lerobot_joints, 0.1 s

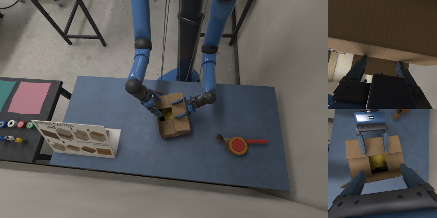R joints -25 33 80 28 -105 85, 539 113 236, -10 45 -89, 78 59 20, 94. L joints 23 -7 100 58 -80 100, 482 185 133, 52 -69 -51, 80 60 0, 81. Torso joints 767. Base. Camera 782 330 1067, -28 -21 -94, -47 88 -6
{"right_j1.pos": -25.4, "right_j2.pos": 32.8, "right_j3.pos": 79.7, "right_j4.pos": 27.5, "right_j5.pos": -104.6, "right_j6.pos": 85.0, "right_grip.pos": 100, "left_j1.pos": 23.2, "left_j2.pos": -6.9, "left_j3.pos": 99.9, "left_j4.pos": 58.3, "left_j5.pos": -79.8, "left_j6.pos": 99.8, "left_grip.pos": 86, "t1.pos": 767.1, "forward.pos": 0.0, "left.pos": 0.0, "turn_left.pos": 0.0}

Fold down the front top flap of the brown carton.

{"right_j1.pos": -21.7, "right_j2.pos": 35.7, "right_j3.pos": 73.1, "right_j4.pos": 33.1, "right_j5.pos": -105.2, "right_j6.pos": 82.2, "right_grip.pos": 100, "left_j1.pos": 22.8, "left_j2.pos": -6.8, "left_j3.pos": 99.6, "left_j4.pos": 57.6, "left_j5.pos": -79.5, "left_j6.pos": 100.0, "left_grip.pos": 86, "t1.pos": 766.9, "forward.pos": 0.0, "left.pos": 0.0, "turn_left.pos": 0.0}
